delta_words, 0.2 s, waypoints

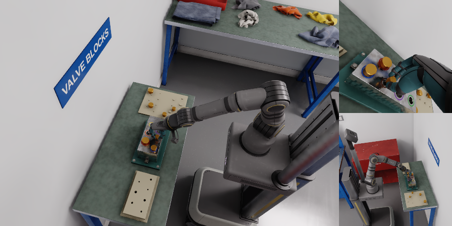R 23 901 573, 0 100 0, -93 0 37, 10, tips 13 27 104, 20 49 105, 5 50 105. Base. Camera 1018, 7 78 62, 100 -9 0

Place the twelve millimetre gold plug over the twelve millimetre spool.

R down 6 near 1 close 10t501513496i499495498m500494497 B500500500
